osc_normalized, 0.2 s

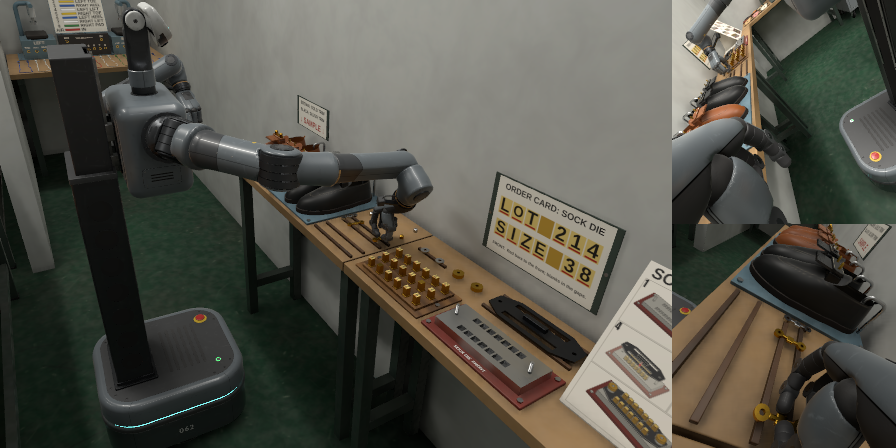R 564 -414 780, -10 -5 -99, 13 99 -7, 0, tips 17 33 108, 25 55 109, 6 44 67, -13 41 59. L 250 440 876, 2 0 -100, -21 98 0, 45, tips 17 -4 124, 27 -88 125, 6 -44 75, -13 -40 66. Base. Camera -140 -1425 1485, 42 77 -48, 88 -47 3

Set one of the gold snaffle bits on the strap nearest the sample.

[-0.001, 0.025, 0.190, 0.003, -0.001, -0.081, 1.00, 0.000, 0.000, 0.000, 0.000, 0.000, 0.000, 0.000, 0.000, 0.000, 0.000, 0.000, 0.000, 0.000, 0.000, 0.000, 0.000, 0.000, 0.000, 0.07, 0.000, 0.000, 0.000, 0.000, 0.000, 0.000, 0.000, 0.000, 0.000, 0.000, 0.000, 0.000, 0.000, 0.000, 0.000]
